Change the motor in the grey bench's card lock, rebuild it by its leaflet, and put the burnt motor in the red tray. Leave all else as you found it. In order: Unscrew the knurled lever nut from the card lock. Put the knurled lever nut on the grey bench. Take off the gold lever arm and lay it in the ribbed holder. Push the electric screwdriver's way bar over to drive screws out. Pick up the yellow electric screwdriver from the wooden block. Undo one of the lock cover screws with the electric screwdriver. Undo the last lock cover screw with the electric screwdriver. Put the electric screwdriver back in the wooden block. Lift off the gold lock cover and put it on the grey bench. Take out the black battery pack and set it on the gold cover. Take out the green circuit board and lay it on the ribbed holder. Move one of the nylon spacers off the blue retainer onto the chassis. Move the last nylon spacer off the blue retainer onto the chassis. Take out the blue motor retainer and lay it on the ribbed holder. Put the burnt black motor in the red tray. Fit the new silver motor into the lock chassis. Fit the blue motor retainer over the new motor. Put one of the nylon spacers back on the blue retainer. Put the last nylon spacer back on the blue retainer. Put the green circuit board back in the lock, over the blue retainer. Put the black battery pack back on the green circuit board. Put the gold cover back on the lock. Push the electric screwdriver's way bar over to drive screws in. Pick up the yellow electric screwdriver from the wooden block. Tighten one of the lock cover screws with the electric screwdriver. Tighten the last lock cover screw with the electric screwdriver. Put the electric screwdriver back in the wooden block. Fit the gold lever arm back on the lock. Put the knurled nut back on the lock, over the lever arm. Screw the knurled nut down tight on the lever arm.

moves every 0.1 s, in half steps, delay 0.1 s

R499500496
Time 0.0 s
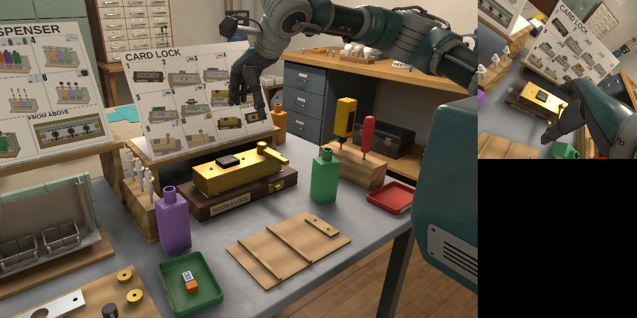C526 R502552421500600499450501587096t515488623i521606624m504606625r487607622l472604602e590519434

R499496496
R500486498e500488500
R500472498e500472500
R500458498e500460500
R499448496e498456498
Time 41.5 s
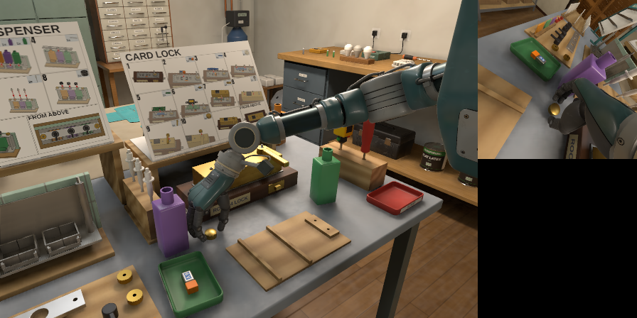C526 R482617400500600500417500444035t514522624i523571625m507572626r490541565l478539559e579549422

Rr500500501
hold
R502500498
Rt501498500i500502500m500501499
R502482500t501497500i500504500m500503499
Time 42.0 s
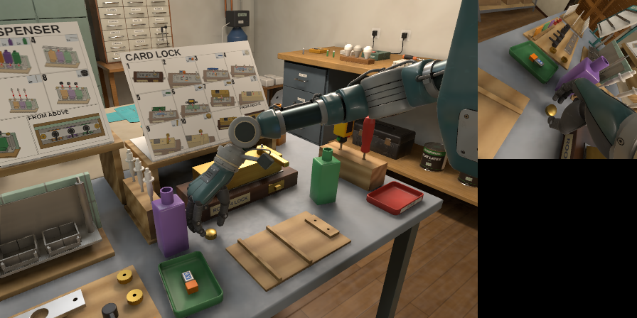C526 R482615400500600500417500444035t514522624i523571625m507572626r490541566l479539559e580547423

R504458503m500503500
R513434521
R524424541
R537428564500502500500e539462539
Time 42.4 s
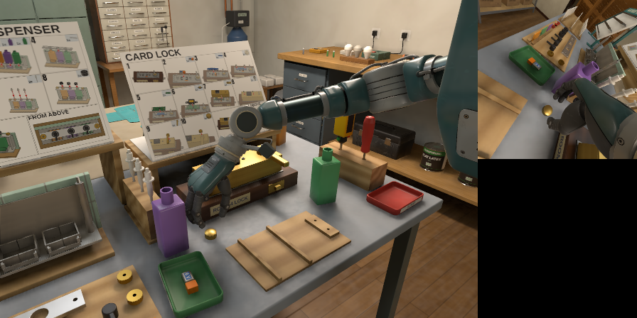C526 R483607401500600500417500444041t515519624i523575625m507575625r490541566l479539559e582544426

R545442579e547464538
R550456588
R552464592
R552466592
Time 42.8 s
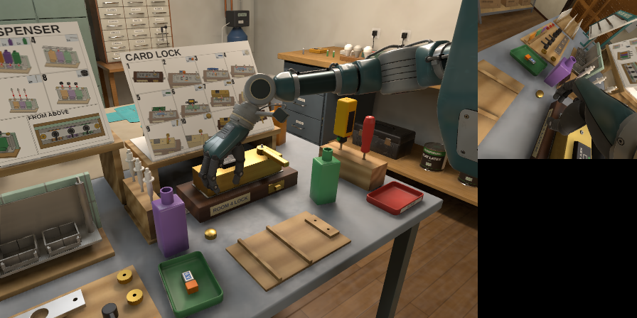C526 R491595417499600500417499444041t515519624i523575625m507575625r490541566l479539559e592537434

R552466592
R550466592502500498500
R550468592e530476514
R551472594e524474513
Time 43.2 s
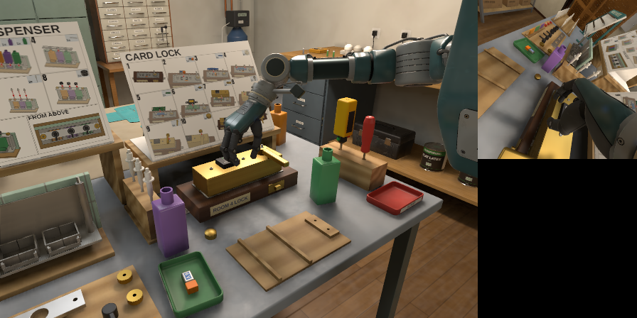C526 R503588437500600500417499444041t515519624i523575625m507575625r490541566l479539559e601534438

R550478592
R540504573
R526538545
R513554519
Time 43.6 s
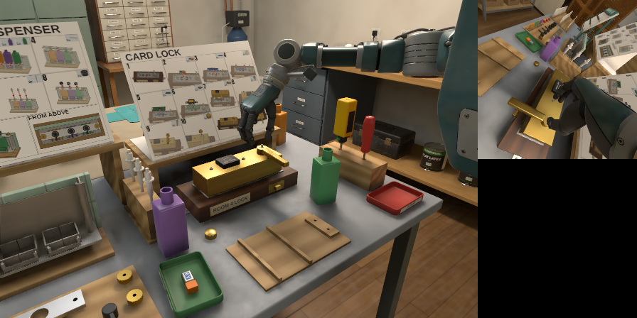C526 R513584455500600500417500444041t515519624i523575625m507575625r490541566l479539559e606531440

R503544506
R500526498
hold
hold
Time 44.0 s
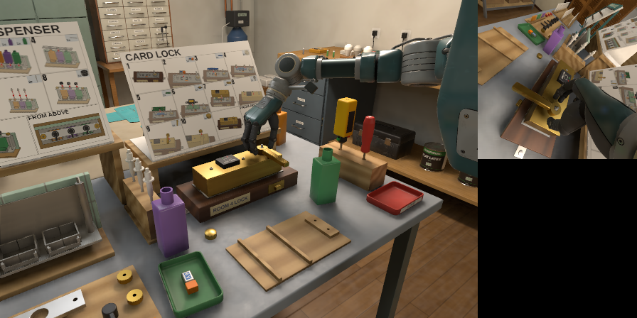C526 R514593458500600500417500444041t515519624i523575625m507575625r490541566l479539559e605535438

hold
R500500498t500504500i500497500m499496500
R500500500t500505500i500496500m499495500
Ri500496500m500495500
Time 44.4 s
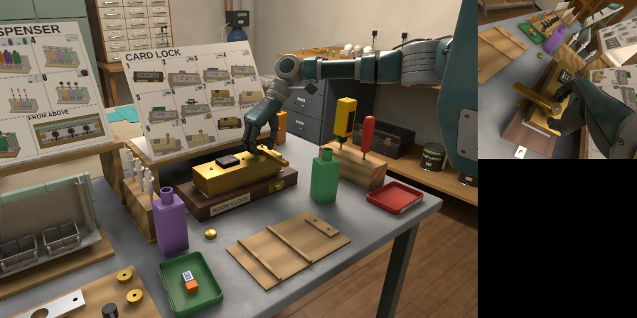C526 R515594458500600500417500444038t515520624i523574625m506574625r490541566l479539559e605535438

Rt500504500i500496500m500495500
Rt500503500i500496500m500495500
R499498496t500503500i500496500m500495500
Rt500503500i500496500m500495500
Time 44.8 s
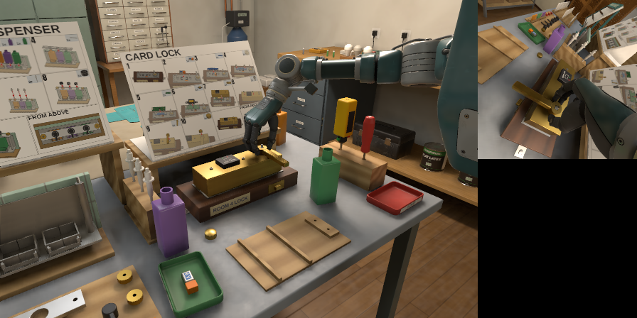C526 R515594459500600500417500444028t515525624i523569625m506567625r490541566l479539559e605535438

Rt500503500i500496500m500495500
Rt500503500i500496500m500500499
R500498498t499499500i500496500m500501499
R500494498t500501500i501500500m500497499
R500486498t501513496i499494498m500490497r500500499l500500499
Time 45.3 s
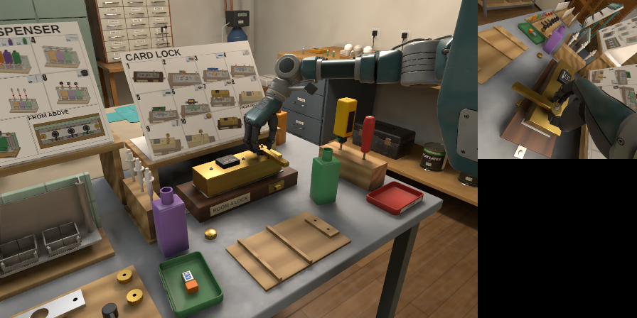C526 R515594458500600500417500444024t515527624i524565626m506566625r490541566l479539559e605535438

R500474498t502524492i498489496m499486495r500500497l500500497
R501466496t502525492i498488496l501500497
R499464496t502526490i498487495m499486494r500500497
R500470498t502529489i498485495m500485493r500500497l501501498
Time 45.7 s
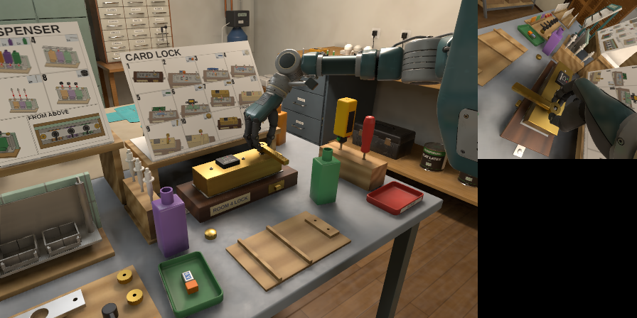C526 R515589458500600500417500444020t516529624i524564625m506564625r490541564l479540557e606533439

R499482496l500500498
R499490496r499500497l500500498
Rt503532486i497484494m500483492r499500497l500500498
Rl500501498
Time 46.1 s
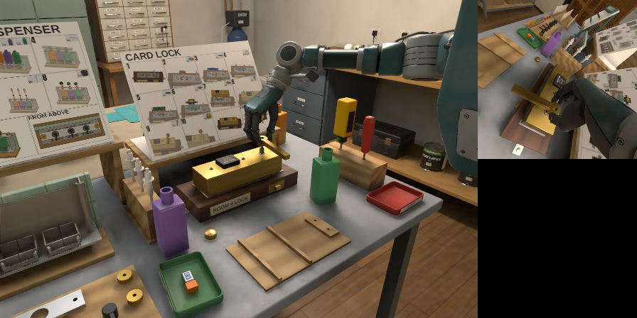C526 R515586458500600500417500444019t516529624i524563625m506564625r490541561l479540555e606532439

R499498494r500501497l500501498
R505494479t503532487l500501498
R511490458498500498500e525494505
R517502433496500499500e539502503
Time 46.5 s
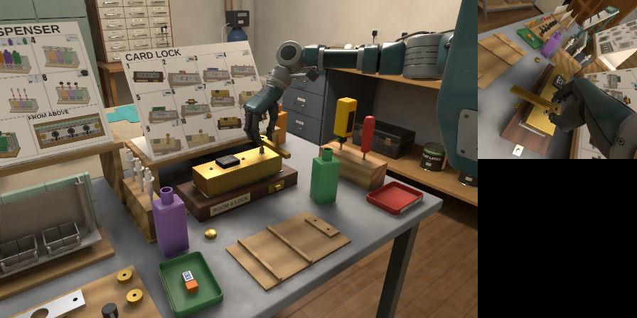C526 R515585457500600500417500444019t516529624i524563625m507564625r490541557l478541552e607532439

R523518414496500499500i497485494r500501499l500501499e542512500
R526534404494500497500e542522497
R525538402494500497500
R523540402494500497500
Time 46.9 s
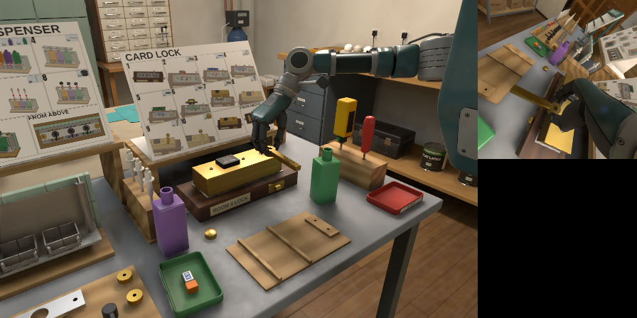C526 R519588442501600497417500444019t515529624i524563625m507564625r490542556l478542551e616533440

R526542404494500497500
R524544406492500497500
R524548408492502497500e519526489
R523556412494500497500e515528488
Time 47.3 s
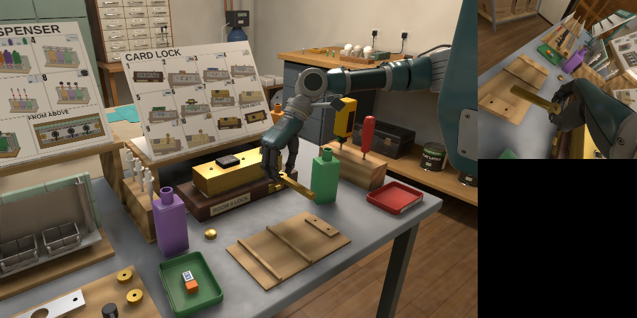C526 R524597422503600493417499445019t515529624i524563625m507564625r490542556l478542551e622539438

R522560420494500497500e510530487
R515562442
R508556467
R502542486
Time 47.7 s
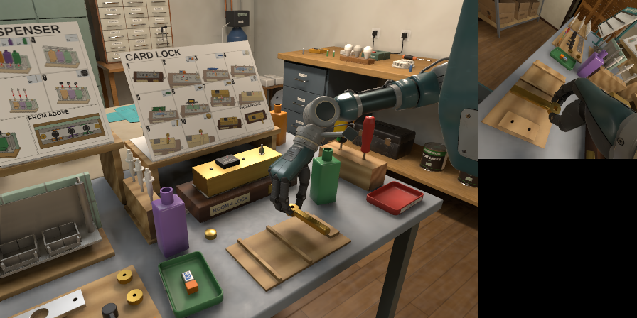C526 R528609407505599489417498445019t515529624i524563625m507564625r490542556l478542551e624545435

R499526494
hold
hold
R500498498
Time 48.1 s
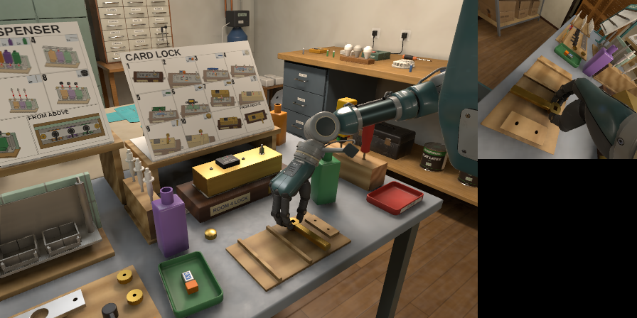C526 R529616405505599489417498445019t515529624i524563625m507564625r490542556l478542551e624548434

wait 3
R499500496
R499502496
R499504496
R500498498
R500498498
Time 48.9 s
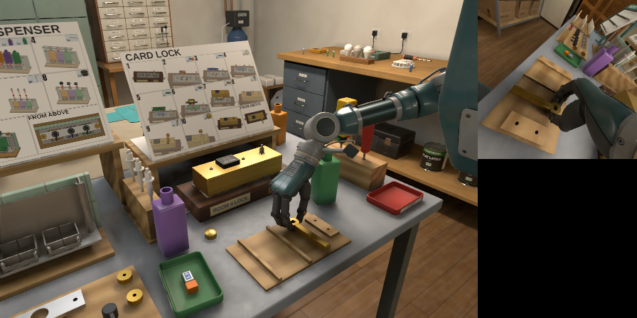C526 R529616405505599489417498445019t515529624i524563625m507564625r490542556l478542551e624549434

hold
hold
Rt504532487i497485495m498482492r500501500
hold
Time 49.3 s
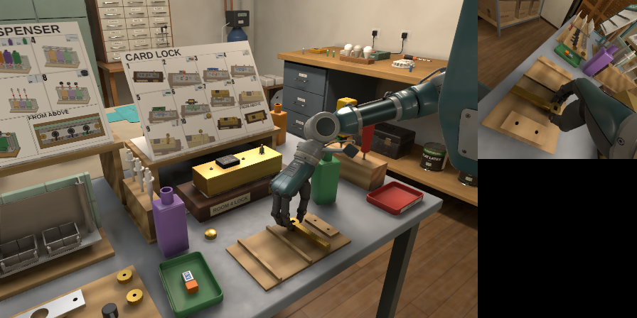C526 R529616405505599489417498445019t515529624i524563625m507564625r490542556l478542551e624549434

Rt503525491i498489496m499486494
Rt501508498i500496499m501495498
Rt500499500i501500500m501501500r500499500
Rt499499500i500501500m501502500
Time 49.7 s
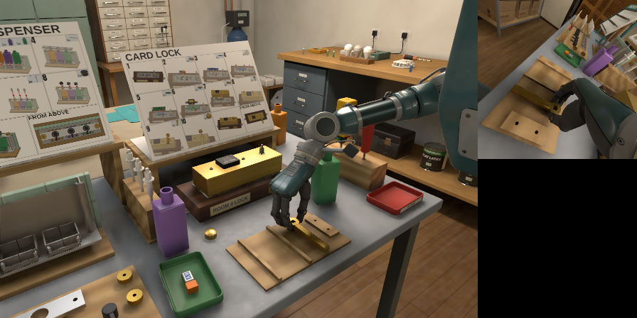C526 R529616405505599489417498445021t516528624i524564625m507564625r490543556l478542551e624549434

Rt499499500i500502500m500502500
Rt499498500i499502500m500502500
Rt500494500i500506500m500505500r500500501l500499501
Rt500490500i499510500m500510500r500499502l501497503
